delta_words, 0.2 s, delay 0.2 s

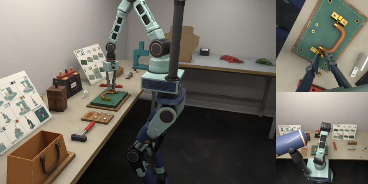R -168 560 1584, 1 100 0, -84 0 -55, 24. Base. Camera 638, 1 35 94, 100 -4 0

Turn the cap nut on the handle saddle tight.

R right 0 ccw 24 B500500500
